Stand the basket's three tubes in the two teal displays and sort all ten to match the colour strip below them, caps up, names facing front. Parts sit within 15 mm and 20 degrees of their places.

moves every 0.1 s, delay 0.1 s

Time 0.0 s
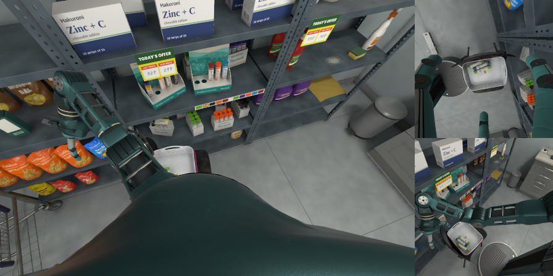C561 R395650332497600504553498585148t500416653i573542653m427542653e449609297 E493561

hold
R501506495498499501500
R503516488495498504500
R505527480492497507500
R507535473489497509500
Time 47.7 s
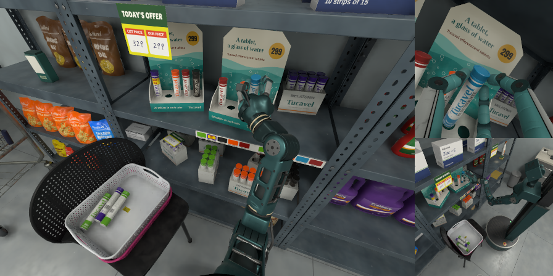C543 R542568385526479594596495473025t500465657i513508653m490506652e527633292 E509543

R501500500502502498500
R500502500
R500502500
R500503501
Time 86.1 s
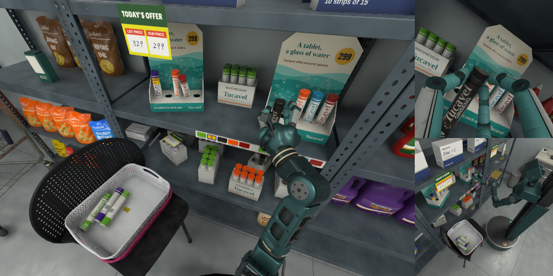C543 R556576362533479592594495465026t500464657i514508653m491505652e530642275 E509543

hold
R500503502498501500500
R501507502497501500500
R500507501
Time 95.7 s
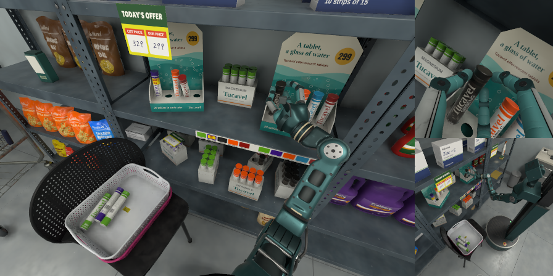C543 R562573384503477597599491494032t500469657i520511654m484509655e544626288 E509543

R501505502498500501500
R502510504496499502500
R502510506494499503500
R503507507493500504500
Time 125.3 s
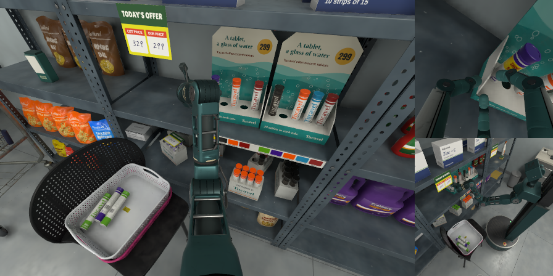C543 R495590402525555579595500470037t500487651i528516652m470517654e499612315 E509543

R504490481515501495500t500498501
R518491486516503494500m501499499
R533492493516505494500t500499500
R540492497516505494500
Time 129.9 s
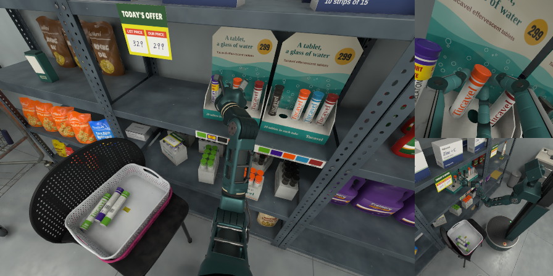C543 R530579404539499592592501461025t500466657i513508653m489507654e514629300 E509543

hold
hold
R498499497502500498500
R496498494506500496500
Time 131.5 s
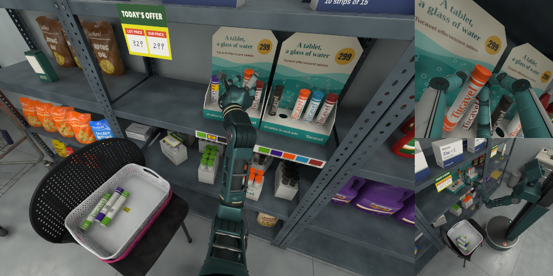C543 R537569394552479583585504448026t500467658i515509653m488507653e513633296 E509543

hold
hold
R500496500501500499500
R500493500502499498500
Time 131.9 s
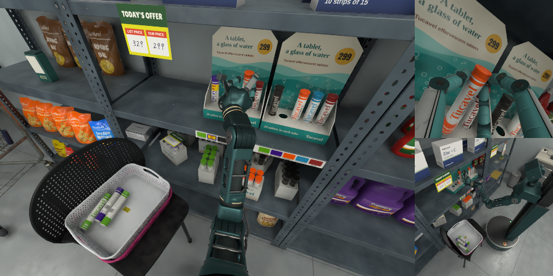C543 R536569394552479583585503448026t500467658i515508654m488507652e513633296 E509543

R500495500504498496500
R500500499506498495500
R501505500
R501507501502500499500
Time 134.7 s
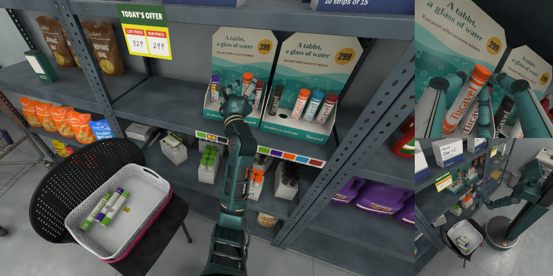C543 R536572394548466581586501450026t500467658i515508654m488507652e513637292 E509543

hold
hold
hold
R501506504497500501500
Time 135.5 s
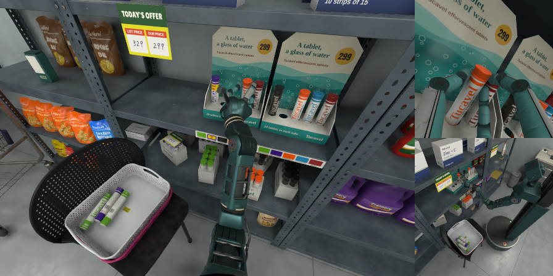C543 R538579398549475584586499450026t500467658i515508654m488507652e513636292 E509543

hold
hold
hold
Rt500495499i503502500m497502500
Rt500496499i504502500
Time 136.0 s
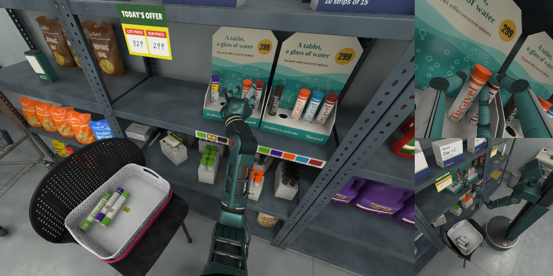C543 R538579399549477584586499450026t500467658i515508654m488507652e514636292 E509543

Rt500496499m497502500
Rt500495499m497502500
R500501500t500492500i499500500m499501500
Rt500491500
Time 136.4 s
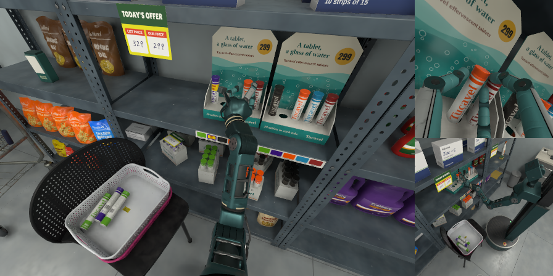C543 R538579398549477584586499450035t500461656i518510654m485509652e514636293 E509543

Rt500491500i498499500
hold
hold
hold
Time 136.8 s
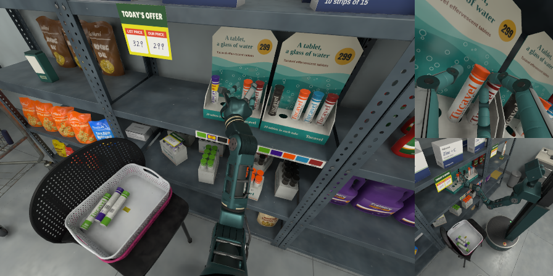C543 R538579398549477584586499450041t500450656i516509654m485509652e514636292 E509543

R495502492
R491504482
R492505476499500501500t500504498i501501499
R499505474497500502500i502501499
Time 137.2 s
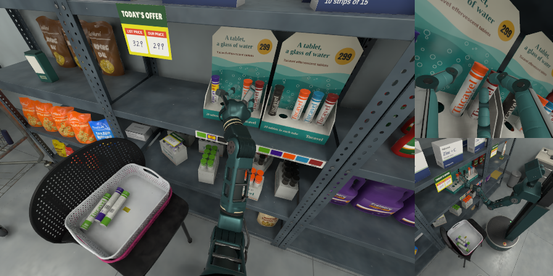C543 R536580395549477584586499450041t500449656i516509654m485509652e512638290 E509543

R519501477494499504500t500505498
R538497481492499506500t500506498
R547494484491499506500
R544494486490498506500
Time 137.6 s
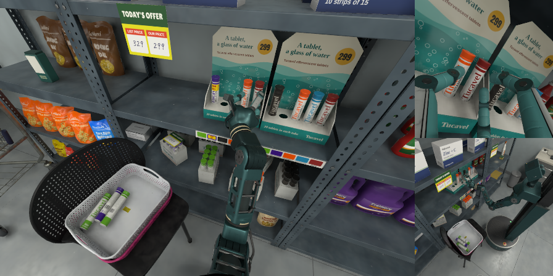C543 R546581384549488587587500451038t500457653i518510653m485509652e520638287 E509543

R534496489492499505500
R524497493495500503500t500501500
R512499497
hold
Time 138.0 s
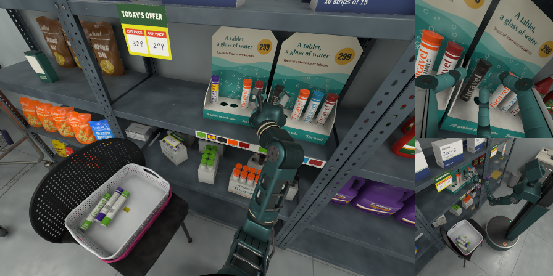C543 R558580380548499588588500452037t500459653i518510653m485509652e528635288 E509543

R500500500
R500500500500500500500
hold
R500499501
R503499508499501500500
R507499516498503501500
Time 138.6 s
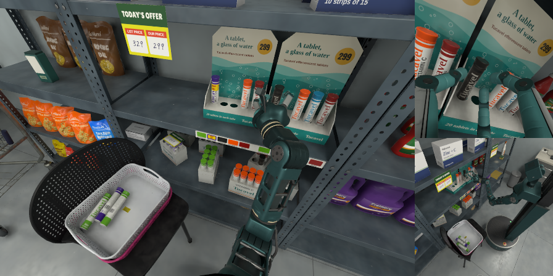C543 R559580380548500588588500452036t500459653i518510653m485509652e529634289 E509543

R508499518
R507499516
R508500513
R507500510
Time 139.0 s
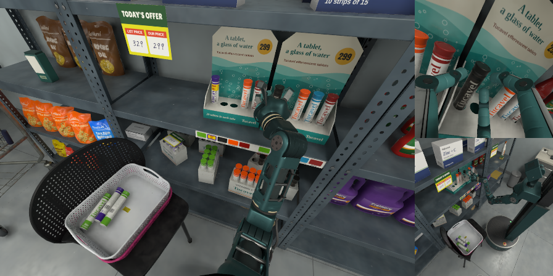C543 R562579387550502587587500450036t500459653i518510653m485509652e530631293 E509543

R504500506
hold
hold
hold
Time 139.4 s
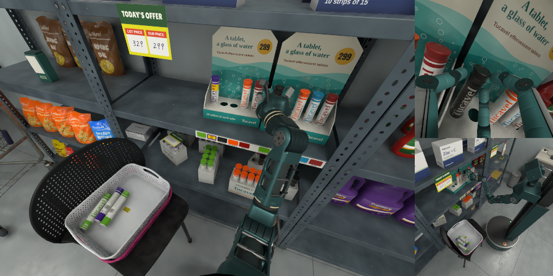C543 R564579390550502587587500450036t500459653i518510653m485509652e531629294 E509543

Rt500504502i496498499m503498500
Rt500506501
Rt500506501m503498500
Rt500506501i498499500m503498500
Rt500506501m503498500
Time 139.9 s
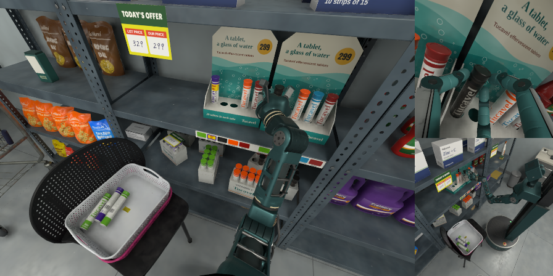C543 R564579390550502587587500450029t500464654i515509652m487508652e530629294 E509543

R500500500500501500500i498499500
Rt500506501i497498500m504498500
Ri496498499
Rt500508500i495497499m506497498
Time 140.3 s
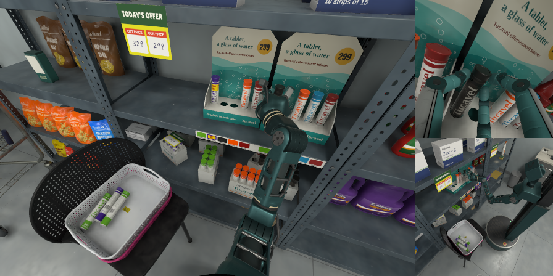C543 R564579390551502586586500449027t500466657i515508653m488507654e530629294 E509543

Ri495497498m506496497
hold
hold
hold
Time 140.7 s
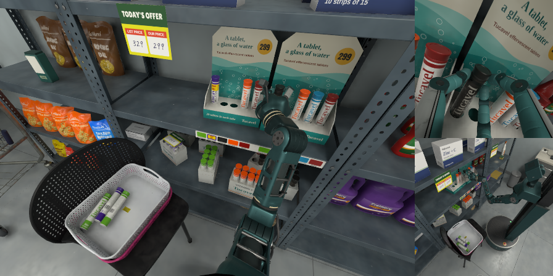C543 R564579390551502586586500449025t500466658i514508653m488507654e530629294 E509543

hold
R501500500
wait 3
R498500497503500497500
R496499493507500495500
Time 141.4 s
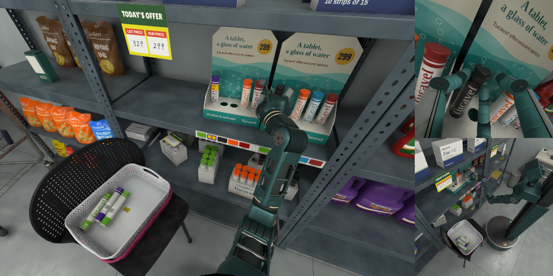C543 R564579390551501586586500449025t500466658i513508653m488507654e530629294 E509543

R495497490511500494500
R495494489513500494500
R496484489510500496500
R496473488506500498500
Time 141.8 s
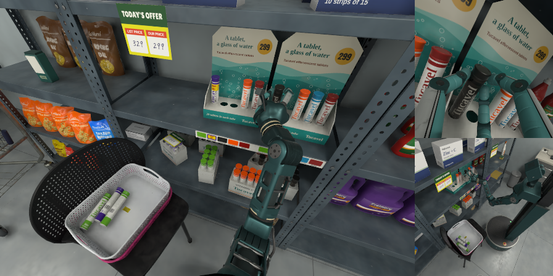C543 R562577385550484585586501449025t500466658i513508653m489507654e527635289 E509543

R493470481503500499500
R489475473502500499500
R484483463i501501499m501500498
R477490459500499500500i503501499m499500499
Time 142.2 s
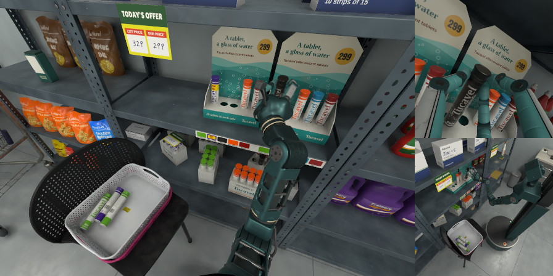C543 R557565373550479584586501450025t500466658i513508653m489507653e528635288 E509543

R465496472i503502500
R454500491500499500500i502501500m501499499
R447503506m503498498
R446504513501499500500i499499501m505497498
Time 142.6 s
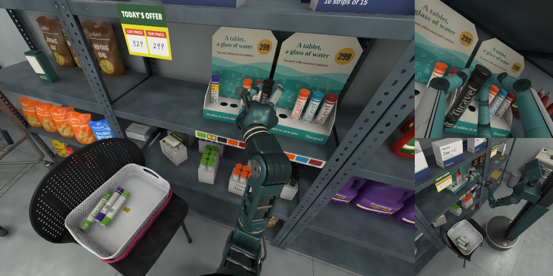C543 R539565367548479585587501451027t500467658i515509652m488507653e518638287 E509543

R448503517
R454503522500499500500
R475502534
R497501545500499500500
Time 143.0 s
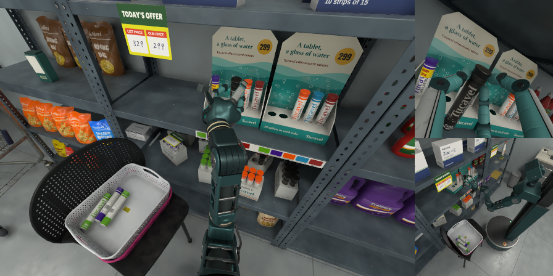C543 R522566375548479585588502452026t500467658i515509653m488507653e508639290 E509543

R512500548500498500500
R516501544
R512505530
R508509516
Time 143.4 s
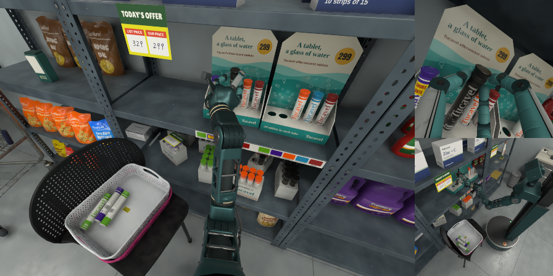C543 R526567395546479586588502453026t500467658i515509653m488507653e509632298 E509543

R504508506
hold
R501500500
hold
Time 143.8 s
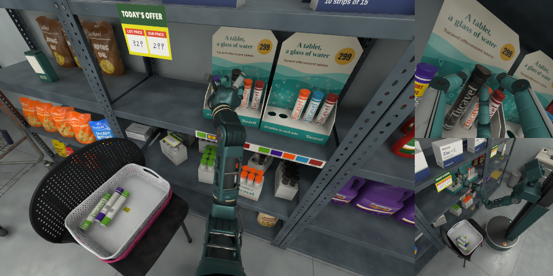C543 R527569397546479586588502453026t500467658i515509653m488507653e510632297 E509543

hold
hold
R500496499502500499500
R499494499504501497500
R499499500505501496500
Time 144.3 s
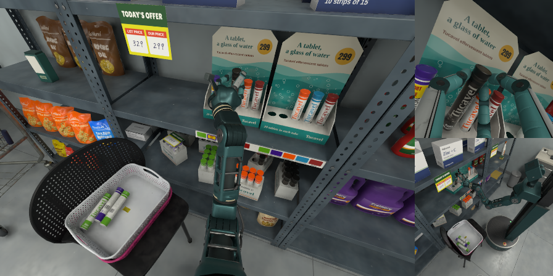C543 R527568397546476585588501453026t500467658i515509653m488507653e510633297 E509543

R500505501504500497500
R500505501
R500502500
hold
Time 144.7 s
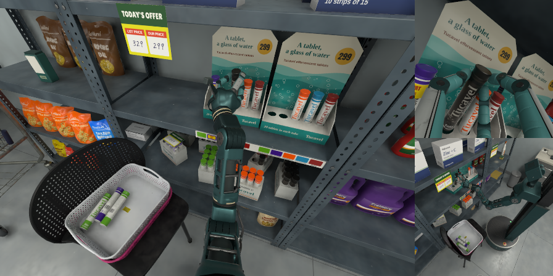C543 R526569397545471584588500453026t500467658i515509653m488507653e509634296 E509543

hold
R500499500501501499500
hold
R500501500
R500502500
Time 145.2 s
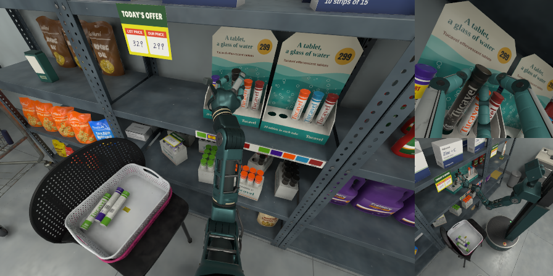C543 R527569397546470584588500452026t500467658i515509654m488507653e509634295 E509543

R501503501
R501504501
hold
R500502499
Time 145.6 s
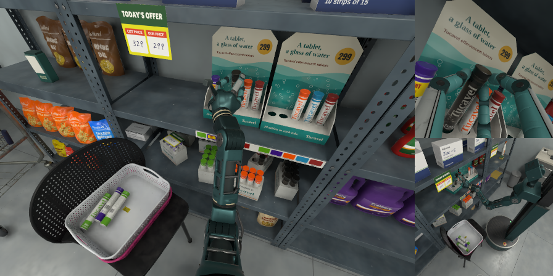C543 R527570397546470584588500452026t500467658i515509654m488507653e509635295 E509543

R499501499
R499502498
R500504499
R500507501
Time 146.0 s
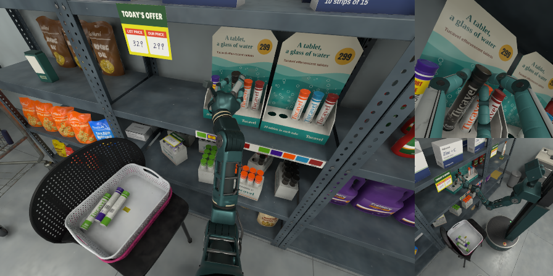C543 R527571397546470584588500452026t500467658i515509654m488507653e509635294 E509543

hold
hold
hold
hold
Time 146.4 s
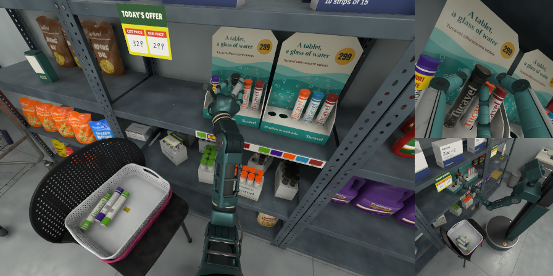C543 R527573397546470584588500452026t500467658i515509654m488507653e509636293 E509543

R502506504497500501500
R503512508494500502500
R503513509493500503500
R503511507494500502500
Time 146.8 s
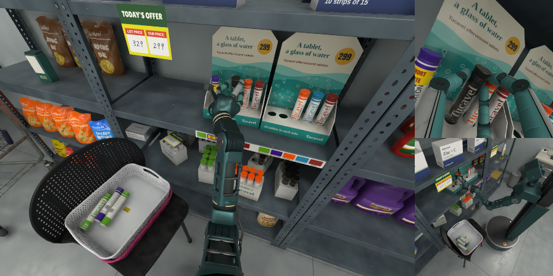C543 R527577400546476585588499452026t500467658i515509654m488507653e509635294 E509543

R502507504496500501500
hold
hold
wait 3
R500499500
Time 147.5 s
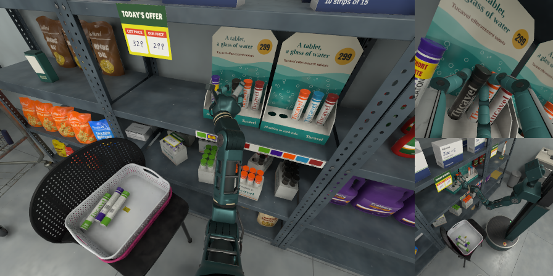C543 R528579401547481586588498452026t500467658i515509654m488507653e509635295 E509543

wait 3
Rt500496499m497502500
hold
Rt500496498
Rt500496498i501500500m497502500
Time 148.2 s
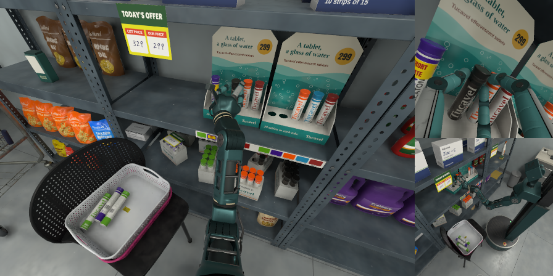C543 R528579401547481586588498452030t500463657i514508653m486508653e509635295 E509543

Rt500495499m499501500
Rt500495499i502501500
Rt500497498i502501499
Rt500499498
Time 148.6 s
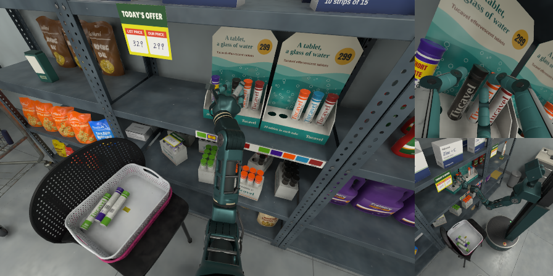C543 R528579401547481586588498452036t500457655i515509653m485509653e509635295 E509543

Rt500502498
hold
hold
hold
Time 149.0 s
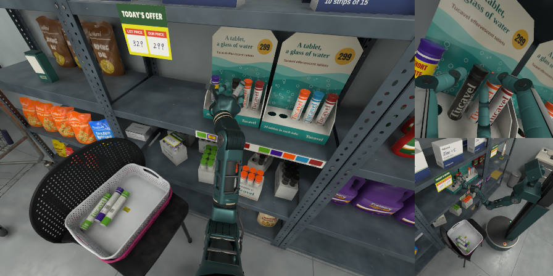C543 R528579401547481586588498452036t500459653i516510652m485509653e509635295 E509543

hold
R495501492
R491503484
R487504480
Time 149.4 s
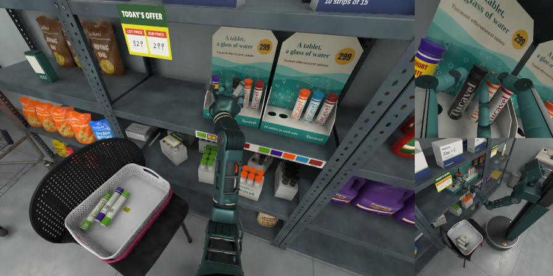C543 R527579399547481586588498452035t500459653i517510652m485509653e508636292 E509543

R483504482499501501500
R474502494496505503500
R465499507493507505500
R461496515492508507500
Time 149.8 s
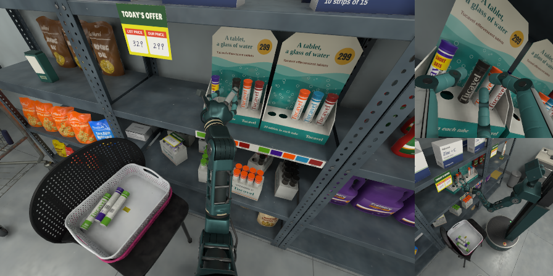C543 R520581394549484585586499450035t500459653i517510652m485509653e504638291 E509543

R464496516492508507500
R473496513494507505500
R482497509496505503500
R491498504
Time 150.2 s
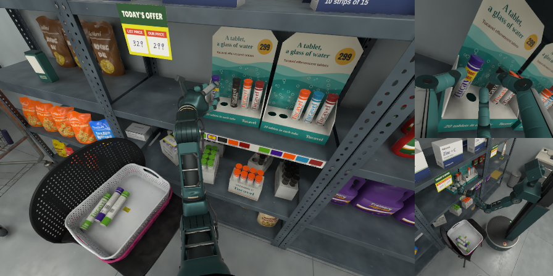C543 R505580400560498580580500440035t500459653i517510652m485509653e492630299 E509543

R497499501
hold
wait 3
R501501501
hold
